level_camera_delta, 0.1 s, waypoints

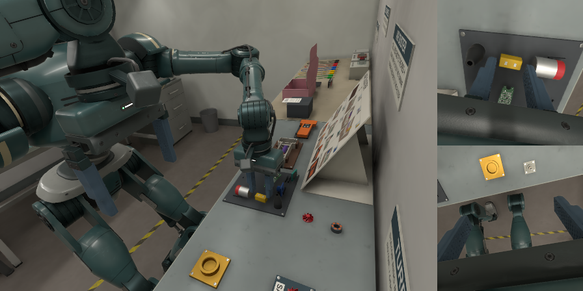R -138 178 265, 0 100 0, -48 0 -88, 110. L 45 406 470, -1 100 -1, -81 0 59, 37. Base. Camera 445, -8 48 87, 99 16 0

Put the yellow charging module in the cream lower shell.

R500500500 L500508501501501500500 B500500500
